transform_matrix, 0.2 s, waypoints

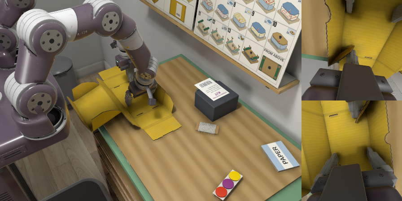R 433 -41 28, 0 42 -91, 100 0 0, 93. L 460 77 38, 1 0 -100, -100 0 -1, 0. Base. Camera 43 -857 814, 35 66 -67, 85 -52 -6
right matrix: -0.004 1.000 0.000 0.433 0.906 0.003 0.424 -0.041 0.424 0.002 -0.906 0.028; gripper: 0.093
left matrix: 0.000 -1.000 0.006 0.460 -1.000 0.000 0.002 0.077 -0.002 -0.006 -1.000 0.038; gripper: 0.000
base: 0.000 0.000 0.000

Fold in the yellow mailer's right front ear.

right matrix: -0.005 1.000 0.006 0.432 0.906 0.002 0.423 -0.041 0.423 0.007 -0.906 0.021; gripper: 0.092
left matrix: -0.001 -1.000 0.004 0.475 -1.000 0.001 -0.004 0.058 0.004 -0.004 -1.000 0.030
